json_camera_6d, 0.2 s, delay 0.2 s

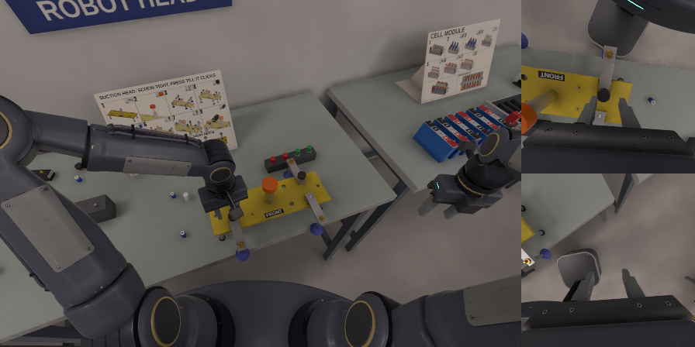R 429 94 583, 0 59 81, 99 10 -8, 50. L -91 106 663, 0 59 81, -92 31 -23, 39. Base. Head 1 54. Camera 1594, 0 -59 -81
{"right": {"position": [0.429, 0.094, 0.583], "rotation": [0.125, -0.800, 0.587, 0.992, 0.100, -0.075], "gripper": 0.050}, "left": {"position": [-0.091, 0.106, 0.663], "rotation": [0.388, 0.744, -0.545, -0.922, 0.314, -0.227], "gripper": 0.039}, "base": [0.000, 0.000, 0.000], "head": [0.026, 0.938]}

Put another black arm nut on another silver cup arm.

{"right": {"position": [0.428, 0.094, 0.583], "rotation": [0.125, -0.800, 0.587, 0.992, 0.099, -0.076], "gripper": 0.050}, "left": {"position": [-0.201, 0.114, 0.638], "rotation": [0.706, 0.568, -0.423, -0.708, 0.570, -0.417], "gripper": 0.042}, "base": [0.000, 0.000, 0.000], "head": [0.026, 0.938]}
